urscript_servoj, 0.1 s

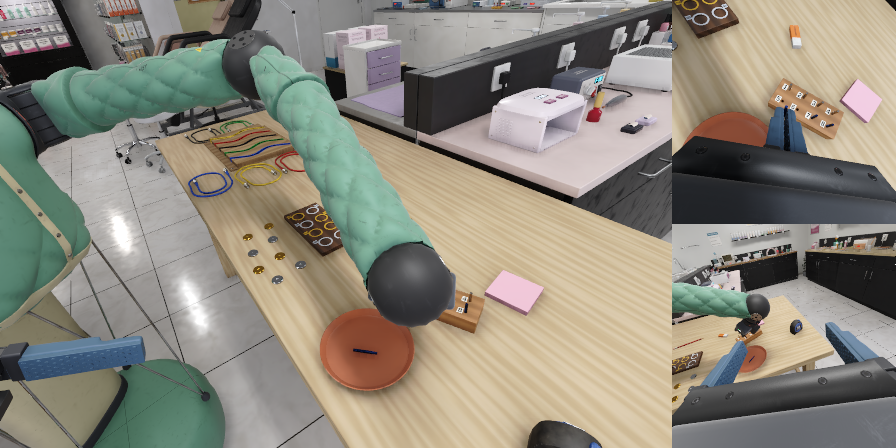R joints 18 45 9 135 -124 64 6, 691 -366 301, 89 40 -22, 43 -90 8, 110. L joints 99 2 -115 67 85 -106 -35, 896 -37 86, 7 68 -73, 99 -10 0, 4. Torso joints 598. Camera 865 -446 511, -16 80 -57, 99 13 -10
servoj([0.3095, 0.7908, 0.1624, 2.3490, -2.1712, 1.1134, 0.1130]) # right
rq_move(0) # right
servoj([1.7312, 0.0284, -2.0143, 1.1754, 1.4801, -1.8533, -0.6052]) # left
rq_move(246) # left
set_torso([0.598])

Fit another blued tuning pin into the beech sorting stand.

servoj([1.7624, -0.0035, -2.1177, 1.2321, 1.3304, -1.8369, -0.7168]) # left
rq_move(255) # left
